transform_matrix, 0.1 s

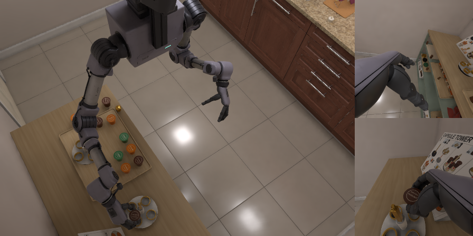R 573 -444 146, 23 55 -80, 92 -38 0, 36, tips 14 21 124, 23 72 125, 5 72 125, -12 42 56, -28 40 51. L 357 143 208, -2 -72 -69, -95 -20 23, 96, tips 15 12 123, 26 -105 124, 5 -106 125, -16 -106 122, -40 -102 103. Base. Camera 942 -502 1614, -40 29 -87, 56 83 2
right matrix: 0.309 0.923 0.229 0.573 0.743 -0.385 0.548 -0.444 0.594 0.001 -0.805 0.146; gripper: 0.036; thumb: 0.014 0.021 0.124; index: 0.023 0.072 0.125; middle: 0.005 0.072 0.125; ring: -0.012 0.042 0.056; little: -0.028 0.040 0.051
left matrix: 0.305 -0.952 -0.021 0.357 -0.665 -0.197 -0.720 0.143 0.681 0.233 -0.694 0.208; gripper: 0.096; thumb: 0.015 0.012 0.123; index: 0.026 -0.105 0.124; middle: 0.005 -0.106 0.125; ring: -0.016 -0.106 0.122; little: -0.040 -0.102 0.103
base: 0.000 0.000 0.000

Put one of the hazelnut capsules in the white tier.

right matrix: 0.311 0.922 0.231 0.573 0.744 -0.387 0.544 -0.444 0.591 0.003 -0.807 0.103; gripper: 0.021; thumb: 0.016 0.034 0.122; index: 0.022 0.066 0.124; middle: 0.005 0.066 0.124; little: -0.027 0.040 0.052
left matrix: 0.304 -0.952 -0.020 0.357 -0.665 -0.197 -0.721 0.143 0.682 0.233 -0.693 0.208
